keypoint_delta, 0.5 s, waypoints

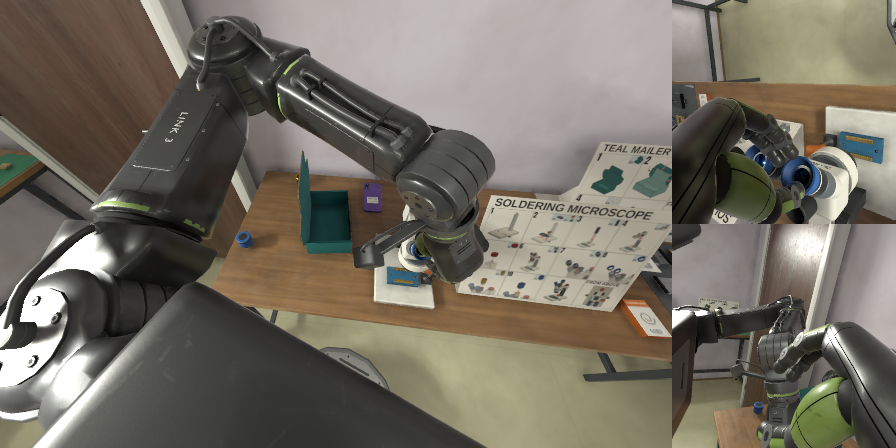R 250 114 61, -71 71 -4, -58 -54 62, 46, tips 15 16 124, 24 77 126, 7 77 125, -10 40 66, -21 39 59. L 161 350 198, 5 81 59, -63 -43 65, 21, tips 15 -31 124, 24 -66 125, 6 -68 127, -10 -40 66, -21 -39 59. Base. Head 26 53. Camera 662, 0 80 60, 100 0 0

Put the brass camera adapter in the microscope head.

R500500498503502498497497504t500500500i500501500m500501500r500500500l500500500 L499489492484488517518512482t500519500i500484500m500487498r500500500l500500500 B500500500 E499500
